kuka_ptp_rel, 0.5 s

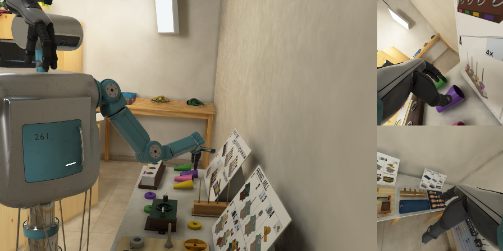R joints 122 32 -60 90 82 -115 54, 438 -177 611, 0 0 -100, 100 0 0, 96, tips 15 -12 123, 21 106 124, 4 106 125. L joints 23 26 88 72 -59 -63 53, 32 790 75, -18 16 -97, 71 -66 -24, 50, tips 15 -14 124, 21 -79 125, 4 -80 126. Torso joints 429. Base. Camera 1221 -502 662, -68 70 -21, 70 71 7

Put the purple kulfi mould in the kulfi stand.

L: PTP_REL {A1 -1.39, A2 -1.40, A3 0.59, A4 -1.28, A5 0.68, A6 2.78, A7 1.47}
L: GRIP(50.6)
